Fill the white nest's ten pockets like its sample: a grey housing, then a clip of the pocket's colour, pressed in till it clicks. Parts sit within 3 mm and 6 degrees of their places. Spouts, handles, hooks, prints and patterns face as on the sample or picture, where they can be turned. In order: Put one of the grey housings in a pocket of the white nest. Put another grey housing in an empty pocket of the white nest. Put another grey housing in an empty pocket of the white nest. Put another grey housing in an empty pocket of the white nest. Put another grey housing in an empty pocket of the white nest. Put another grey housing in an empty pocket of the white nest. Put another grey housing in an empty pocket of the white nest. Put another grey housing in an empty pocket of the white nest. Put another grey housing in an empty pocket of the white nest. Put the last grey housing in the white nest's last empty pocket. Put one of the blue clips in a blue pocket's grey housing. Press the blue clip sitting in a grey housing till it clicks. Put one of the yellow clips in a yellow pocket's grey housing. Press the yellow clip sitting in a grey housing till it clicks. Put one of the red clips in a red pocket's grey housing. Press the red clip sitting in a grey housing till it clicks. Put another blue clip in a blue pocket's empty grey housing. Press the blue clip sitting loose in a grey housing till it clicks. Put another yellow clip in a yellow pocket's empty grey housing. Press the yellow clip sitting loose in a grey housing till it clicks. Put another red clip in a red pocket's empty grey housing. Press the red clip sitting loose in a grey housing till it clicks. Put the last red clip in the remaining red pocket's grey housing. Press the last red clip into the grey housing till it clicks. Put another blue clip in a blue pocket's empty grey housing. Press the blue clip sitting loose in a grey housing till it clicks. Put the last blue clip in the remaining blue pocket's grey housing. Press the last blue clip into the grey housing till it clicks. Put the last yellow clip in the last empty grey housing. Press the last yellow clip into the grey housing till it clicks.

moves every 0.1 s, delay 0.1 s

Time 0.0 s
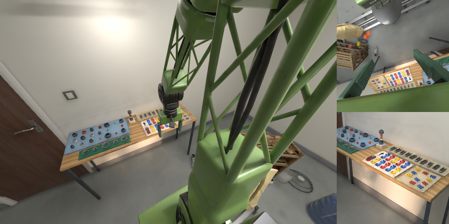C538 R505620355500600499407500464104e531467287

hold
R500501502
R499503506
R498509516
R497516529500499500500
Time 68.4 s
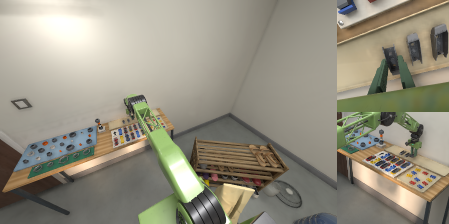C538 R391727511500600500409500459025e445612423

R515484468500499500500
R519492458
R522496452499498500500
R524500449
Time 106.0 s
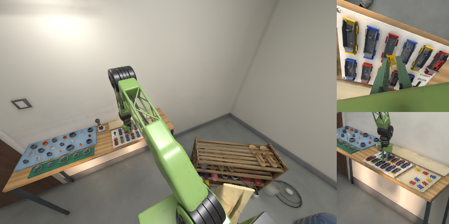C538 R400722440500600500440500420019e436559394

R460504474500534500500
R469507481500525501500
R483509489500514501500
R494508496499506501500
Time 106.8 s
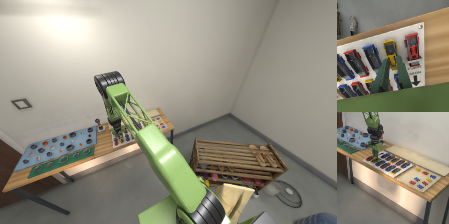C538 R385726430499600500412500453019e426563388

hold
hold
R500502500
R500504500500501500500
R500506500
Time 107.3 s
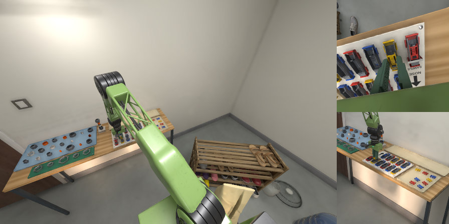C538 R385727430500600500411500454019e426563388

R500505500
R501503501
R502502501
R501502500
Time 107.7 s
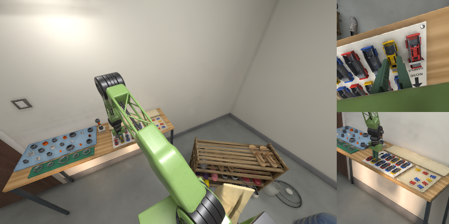C538 R385728430500600500411500454019e426565389

R499504500
R499504500
R499503500
hold
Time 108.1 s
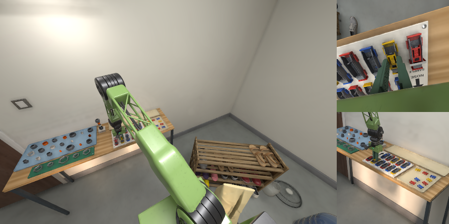C538 R385730430500600500411500454019e425566389

hold
R500500500
hold
R500500500500500500510
R500500500500500500504
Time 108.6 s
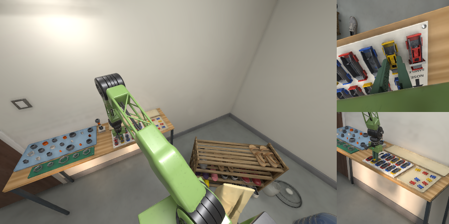C538 R385730430500600500411500454022e425566389

hold
R501500501
R502498501
R505498503
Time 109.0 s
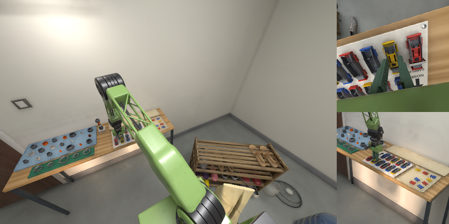C538 R385729430500600500411500454023e425565389

R507499505
R507501505
R505502503
R502505501
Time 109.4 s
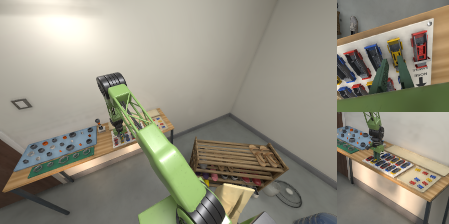C538 R388730432499600500411500454023e427565391

R501507500
R501507499
R502507498
R502512498500499499500
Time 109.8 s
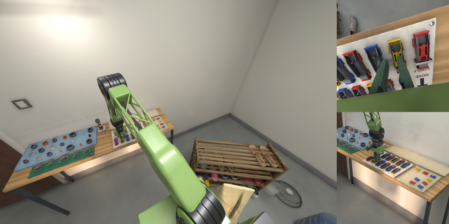C538 R388731432499600500411499454023e427566391

R502517498
R502517499
R502515499
R502509499
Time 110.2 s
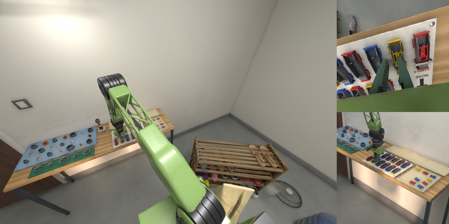C538 R387731432498600500411498454022e427567392

R499501501500500500500
hold
hold
hold
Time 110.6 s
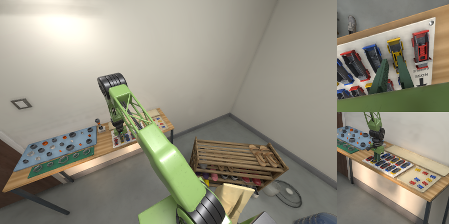C538 R387731432498600500411498454023e427566392

hold
R501501500
R501497501501500499500
R503492503501498498500
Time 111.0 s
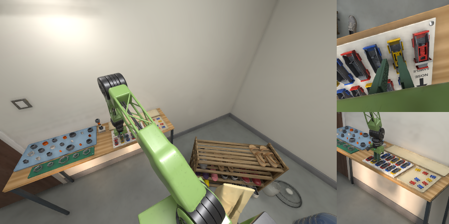C538 R388731432498600500411498454023e427566391

R509484510501494498500
R518481519500488499510
R530486531500481500500
R537495540500475500500
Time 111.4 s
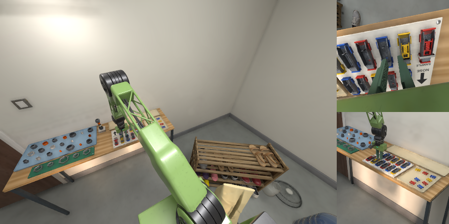C538 R395724440500600501421500439033e434562395

R541499545500472499500
R542500546500472499500
R543500545500472500500
R543500546500471500500
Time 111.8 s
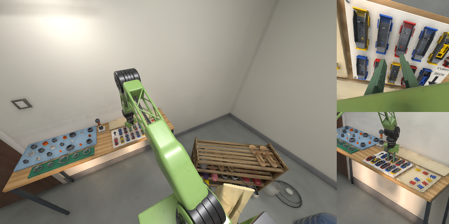C538 R412724460500600500452500412033e448564406

R543500546500471500500
R542500546500471500500
R542500546501471500500
R543500545501471499500
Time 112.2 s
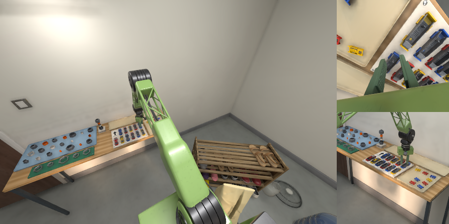C538 R428724477500600500487500401033e459567415

R543500545500472499500
R542501545500472500500
R539503542501474500500
R534507536501477500500
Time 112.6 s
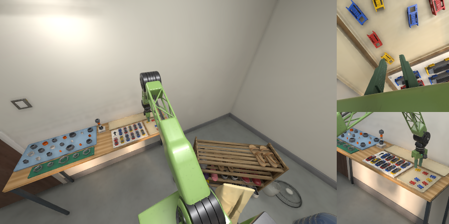C538 R447724499500600500533500406033e476575426

R522513525500484499500
R512515514500492499500
R504512505501497500500
R502507501
